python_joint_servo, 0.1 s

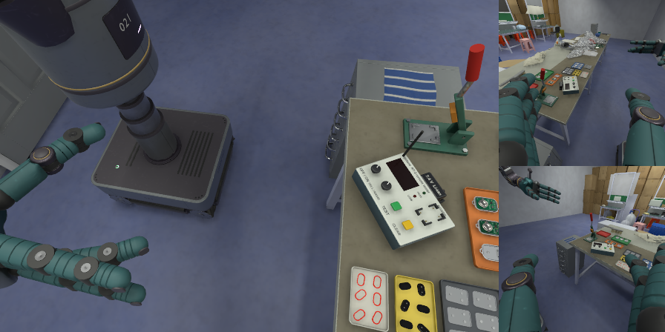R joints 73 37 -5 108 60 85 -79, 432 -538 337, 73 65 -20, 67 -74 6, 202, tips 0 -120 232, 37 163 208, 0 116 235, -37 163 208. L joints 16 39 -5 109 73 62 -58, 714 82 419, 32 -90 -29, -94 -34 3, 202, tips 0 120 232, 37 -117 234, 0 -117 234, -37 -117 234. Torso joints 254. Camera 714 -661 716, -17 45 -88, 98 21 -8
right.servo_j([1.267, 0.651, -0.085, 1.881, 1.043, 1.477, -1.382])
right.gripper.move(0.202)
right.move_thumb(0.000, -0.120, 0.232)
right.move_index(0.037, 0.163, 0.208)
right.move_middle(0.000, 0.116, 0.235)
right.move_ring(-0.037, 0.163, 0.208)
left.servo_j([0.284, 0.675, -0.093, 1.894, 1.274, 1.081, -1.017])
left.gripper.move(0.202)
left.move_thumb(0.000, 0.120, 0.232)
left.move_index(0.037, -0.117, 0.234)
left.move_middle(0.000, -0.117, 0.234)
left.move_ring(-0.037, -0.117, 0.234)
torso.move(0.254)

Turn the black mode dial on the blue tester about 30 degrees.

right.move_thumb(0.000, -0.119, 0.232)
right.move_index(0.037, 0.164, 0.207)
right.move_ring(-0.037, 0.164, 0.207)
